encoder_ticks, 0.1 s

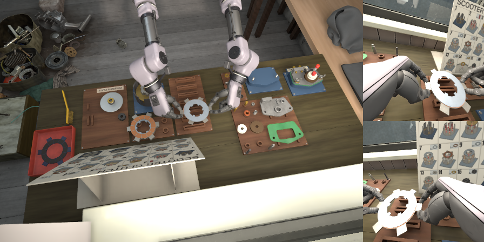R joints 1 -10 77 25 -40 9, 481 -88 58, 5 62 -78, 98 -19 -9, 6, tips 14 31 124, 22 60 125, 5 45 63, -12 42 56, -28 40 51. L joints 3 -10 72 36 -39 3, 482 48 56, 3 -73 -68, -98 -15 12, 6, tips 14 -31 124, 22 -59 125, 5 -44 63, -12 -42 56, -28 -39 51. Torso joints 684. Base. Camera 863 -134 814, -41 6 -91, 15 99 0
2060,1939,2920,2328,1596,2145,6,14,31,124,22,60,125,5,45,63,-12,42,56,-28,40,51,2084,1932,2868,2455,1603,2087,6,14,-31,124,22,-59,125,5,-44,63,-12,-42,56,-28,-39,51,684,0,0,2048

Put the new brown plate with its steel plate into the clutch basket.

2012,1945,3020,2378,1538,2153,0,17,46,118,21,44,119,5,45,63,-12,43,56,-27,40,51,2028,1941,2979,2474,1544,2118,0,17,-47,119,21,-44,119,5,-44,63,-12,-42,56,-27,-39,51,684,0,0,2048
